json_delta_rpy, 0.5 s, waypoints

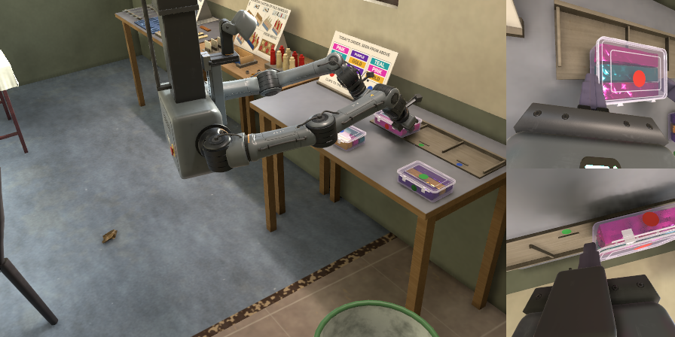R 817 -174 875, 61 30 -74, -32 94 12, 0. L 779 13 874, 58 -19 -79, 4 -96 27, 0. Base. Camera -265 -1666 1857, 23 81 -54, 95 -32 -6

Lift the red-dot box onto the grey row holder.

{"right": {"position": {"x": 12.5, "y": 60.5, "z": 0.1}, "rotation": {"roll": 0.6, "pitch": -0.3, "yaw": 0.7}}, "left": {"position": {"x": 12.6, "y": 45.4, "z": 0.8}, "rotation": {"roll": -0.5, "pitch": -0.6, "yaw": -0.8}}}
